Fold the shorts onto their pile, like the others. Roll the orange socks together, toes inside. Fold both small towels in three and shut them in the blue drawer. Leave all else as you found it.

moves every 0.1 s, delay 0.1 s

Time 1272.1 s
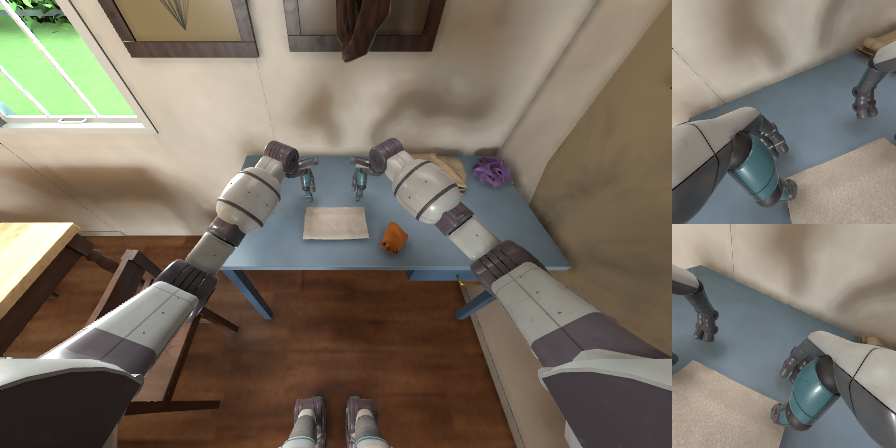C552 R522659421480596482496518598049t521524653i530593655m506593655e598615309 L475660420522596484504483402048t521476653i530407655m506407654e412626302 E500552

hold
R501499499 L500499499t500501500i500499500m500499500
R503496498502500499500 L501497498500498502500t500501500
R505493496503500498500 L503494496501496503500m500499500
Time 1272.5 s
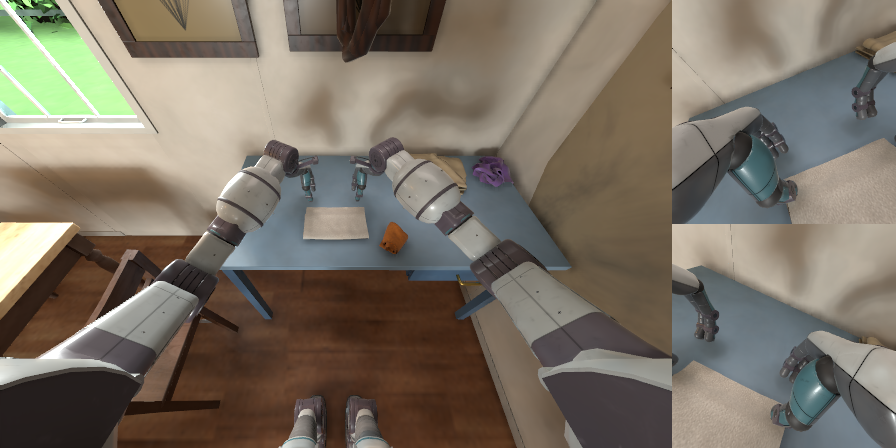C552 R522659421480596482496518598049t521523653i530593655m506593655e598615309 L475659420522596484504482402050t521477653i530407655m506407654e412625302 E500552

R509488492505499496500t501499500i500501500m500501500 L506490494502493505500t500503500i500497500m500497500
R513484488507499495500 L507489490501491506500t500502500i500499500m500499500
R516481485509498494500t500498500i500502500m500502500 L510487489501489508500t500505500i500496500m500496500
R516481483509498493500t500499500i500501500m500501500 L511487488502487509500t500501500i500499500m500499500
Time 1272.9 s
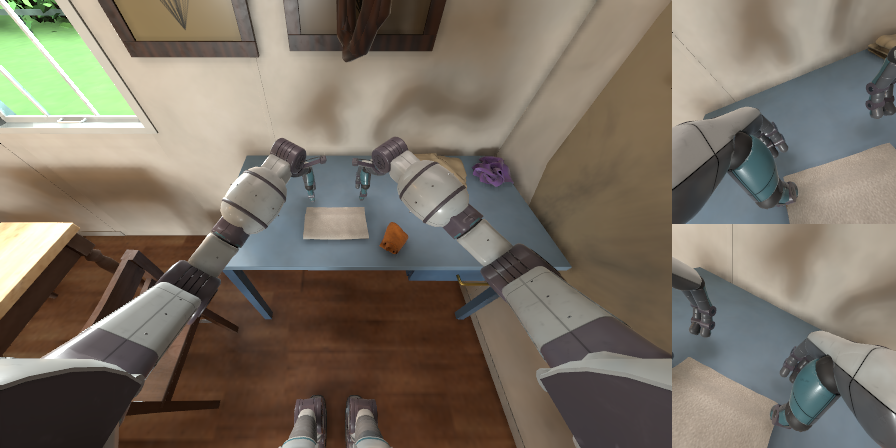C552 R526654419485598489496511599050t521523653i530593655m506594655e604615306 L476656418518598487513485402054t521479653i530405655m506405655e413626302 E500552

R517483481509498493500t500498500i500501500m500501500 L511490488502486509500t500504500i500496500m500496500
R518485480509498493500i500501500m500501500 L511493487502486509500t500501500i500499500m500499500
R519488479509498493500 L511495487501487509500t500504500i500496500m500496500
R519490478509498495500t500499500i500501500e529496478 L512497487501486508500t500501500i500499500m500499500
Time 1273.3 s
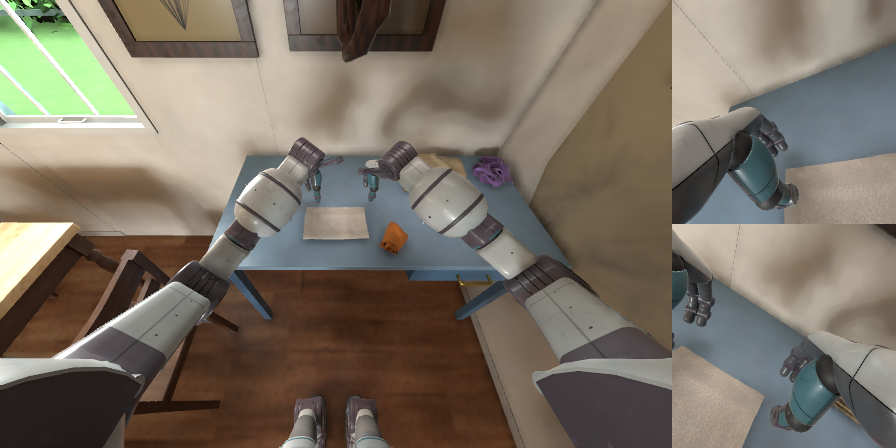C552 R534647411495600503493496600054t521521653i530595655m506595655e614614299 L480652412508599493535491407060t521482653i530402655m506401655e418628302 E500552

R520492476508498497500t500499500i500501500m500501500 L513499486501485505500t500504500i500496500m500496500
R523494475506498499500i500501500 L514503485501485503500t501501500i500499500m500499500
R525494474506498501500t500499500i500501500 L514506484501484502500t501504500i500496500m500496500e519506497
R526494473506498501500t500499500i500501500m500501500 L514508483501484503500t500501500i500499500m500499500
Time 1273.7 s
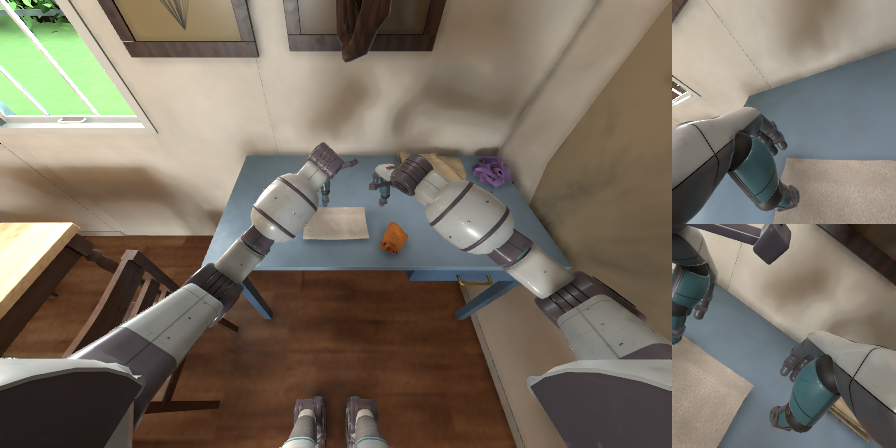C552 R541644403499599514491486599055t521520653i530596655m506596655e626613289 L485652407504600495551494414066t521485653i530399655m506398655e426630302 E500552

R525495471506497501500 L515511482501484503500t500504500i500496500m500496500
R525496470506497501500t500499500i500501500 L516513482501484502500t500501500i500499500m500499500
R524497468506498501500t500499500m500501500 L515513484501484502500t500504500i500496500m500496500
R523497467506498501500t500498500i500501500 L514513485501484502500t500501500i500499500m500499500
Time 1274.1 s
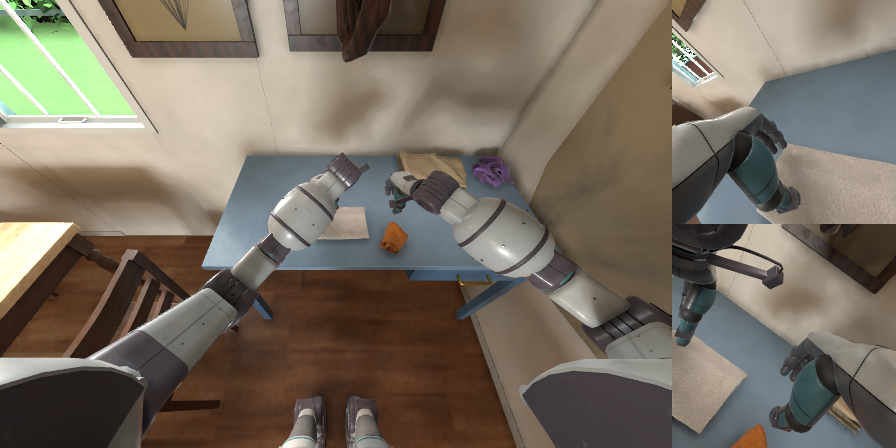C552 R553641390497597524487476596057t521519653i530597655m506597655e639609274 L491656400502600498571497430072t521488653i530396655m506396655e434634300 E500552

R520498465505498501500 L512513486500484502500t500505500i500496500m500496500
R518499464506498501500e529478460 L511513488500484502500t500501500i500499500m500499500
R514501461507498501500 L509512491501486502500t500505500i500496500m500496500
R512502459509499502500 L508513492501487501500t500506500i500494500m500494500e530509488
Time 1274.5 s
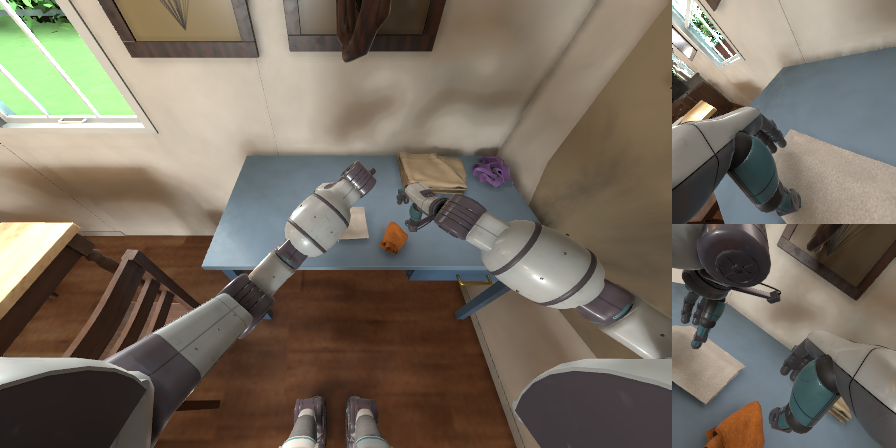C552 R561640377495595532485467593059t521518653i530597655m505598655e651603258 L496661395501600500585499448078t521491653i530393655m506393655e444636297 E500552

R510506456511500502500e524473457 L505513493500489501500e534511483
R510508455512500502500e525463463 L504513494500490501500e533509484
R509510456512500502500e521464468 L503511496500491501500e524505489
R507512460511500502500e513477468 L502512497500492501500e519503492
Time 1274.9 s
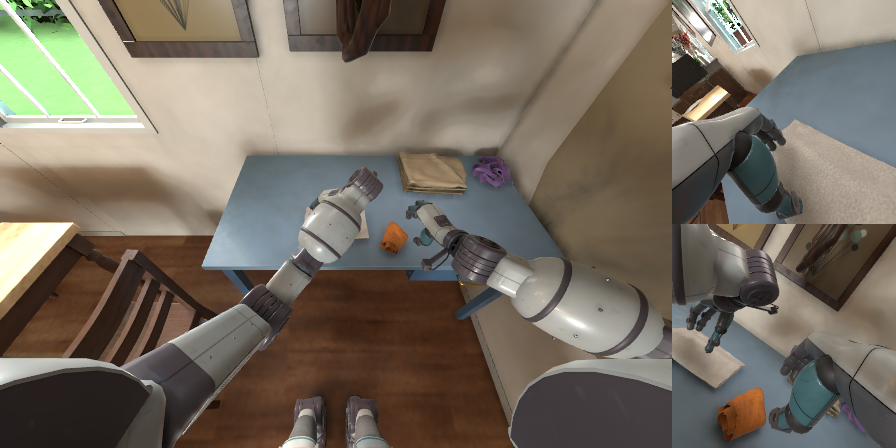C552 R565641360493588546485453587059t521518653i530597655m505598655e661592241 L497666393500600500592500461089t521497653i530387655m506387655e456640292 E500552

R505512467509500501500e507488471 L501510498500494501500e513502494
R504508475506499501500e504493477 L501507499500496501500e508501497
R503505486503500501500e502497487 Le504500499
hold
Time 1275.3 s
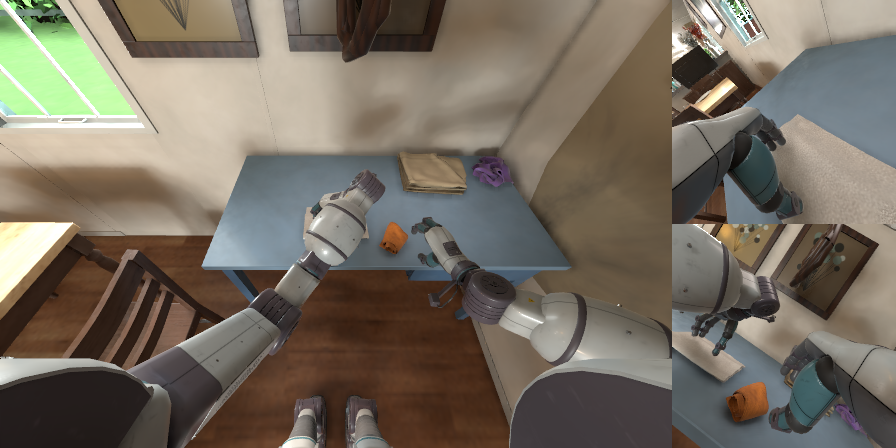C552 R566645348490582556486443581059t521518653i530597655m505598655e665584230 L498669392500600500595500468089t521497653i530387655m506387655e462640290 E500552

L500500501501500500500
R500500501500500500500
hold
hold
